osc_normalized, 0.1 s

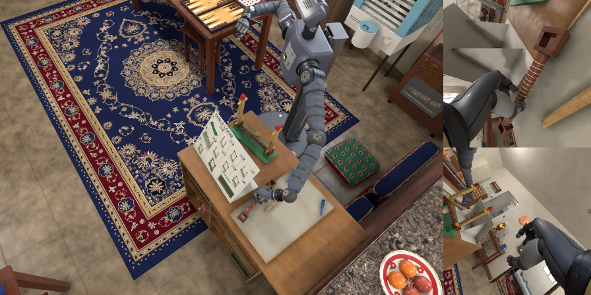R 378 -202 341, 58 57 -57, 0 71 71, 31, tips 15 15 124, 15 78 126, 6 44 75, -10 40 66, -21 39 59. L 427 717 45, 44 22 -87, -45 89 0, 9, tips 18 -29 124, 15 -62 125, 7 -44 64, -10 -41 57, -21 -41 52. Base. Camera 755 1181 1499, -12 -49 -87, -99 16 4

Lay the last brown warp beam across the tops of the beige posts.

[0.000, 0.000, 0.000, 0.000, 0.000, 0.000, 0.36, 0.000, 0.000, 0.000, 0.000, 0.000, 0.000, 0.000, 0.000, 0.000, 0.000, 0.000, 0.000, 0.000, 0.000, 0.000, 0.000, 0.000, 0.076, 0.000, 0.000, 0.000, 1.00, -0.008, 0.003, 0.001, 0.000, 0.000, 0.000, 0.000, 0.000, 0.000, 0.000, 0.000, 0.000, 0.000, 0.000, 0.000, 0.000, 0.000, 0.000]
